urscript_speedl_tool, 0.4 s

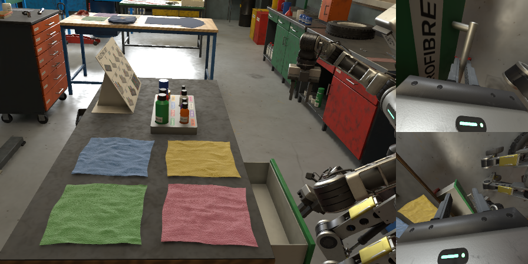R 409 441 1182, 0 100 0, 97 0 -24, 48. L 394 794 914, -54 84 -2, 84 54 5, 13. Base. Camera 1474, 3 46 89, 100 -6 0

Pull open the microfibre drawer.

speedl(in_tool([0.000, 0.000, 0.000, 0.00, 0.00, 0.00]), a=5) # right
rq_move(144) # right
speedl(in_tool([0.000, 0.017, -0.010, 0.00, 0.00, 0.00]), a=5) # left
rq_move(254) # left
set_base([0.000, 0.000, 0.000])
